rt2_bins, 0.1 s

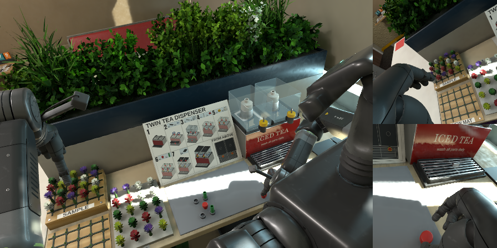R 323 -132 862, 28 15 -95, 54 -84 3, 23, tips 15 21 125, 15 73 126, 7 44 74, -10 40 66, -21 39 60. L 377 464 1313, 0 0 -100, -100 0 0, 96, tips 15 12 123, 21 -106 124, 4 -106 125, -13 -107 122, -28 -104 102. Base. Camera -143 393 1670, 74 -36 -56, -51 -85 -13

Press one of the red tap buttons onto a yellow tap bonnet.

0 128 128 128 128 128 128 195 128 128 128 128 128 128 128 128 128 128 128 128 128 128 128 128 128 128 128 128 128 0 128 128 128 128 128 128 128 128 128 128 128 128 128 128 128 128 128 128
